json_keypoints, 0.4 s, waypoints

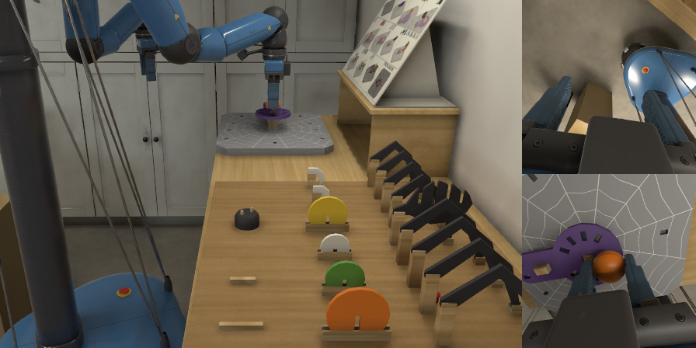R 536 -24 110, -1 -1 -100, -37 -93 1, 40. L 271 420 126, 0 1 -100, 0 -100 -1, 94. Base. Camera -43 -1306 470, 36 85 -38, 92 -39 1
{"right": {"points": [536.7, -23.3, 229.9, 547.0, 3.6, 109.6, 524.7, -52.2, 110.3]}, "left": {"points": [270.3, 419.6, 245.7, 270.5, 363.4, 125.4, 270.6, 477.4, 126.1]}, "base": [0.0, 0.0, 0.000]}

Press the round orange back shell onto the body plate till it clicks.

{"right": {"points": [549.5, 2.3, 225.9, 558.8, 25.9, 106.0, 539.9, -20.8, 105.9]}, "left": {"points": [270.7, 419.4, 246.9, 270.7, 362.7, 126.8, 270.8, 476.7, 127.0]}, "base": [0.0, 0.3, 0.001]}
